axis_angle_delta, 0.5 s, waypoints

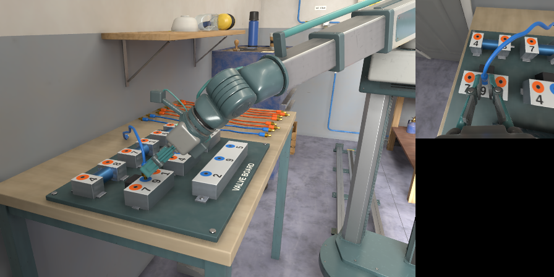R 782 -404 79, 31 -65 -70, -91 -42 0, 12. Base. Camera 1192 42 355, -76 -55 -34, -59 81 0

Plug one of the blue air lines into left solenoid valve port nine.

position: 0.0 -0.2 -2.1; rotation: 0.81 0.57 -0.16 2.3; gripper: 0.0
base: 0.0 0.0 0.0
